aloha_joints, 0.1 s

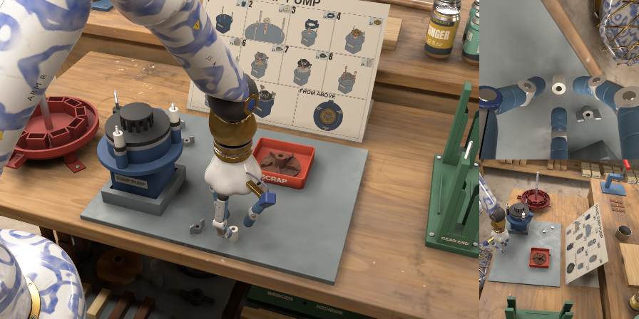R joints 45 33 12 116 -13 33 -138, 401 -234 857, 0 0 -100, -41 91 0, 34, tips 0 -25 147, 21 12 146, -22 12 147. Torso joints 537. Base. Camera -247 -452 1530, 75 24 -62, 31 -95 1
[0.780, 0.572, 0.217, 2.019, -0.219, 0.571, -2.401, 0.24, 0.000, -0.025, 0.147, 0.021, 0.012, 0.146, -0.022, 0.012, 0.147, 0.537, 0.000, 0.000, 0.000]

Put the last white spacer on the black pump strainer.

[0.774, 0.576, 0.212, 2.027, -0.225, 0.551, -2.392, 0.24, 0.000, -0.025, 0.147, 0.021, 0.012, 0.147, -0.022, 0.012, 0.147, 0.537, 0.000, 0.000, 0.000]
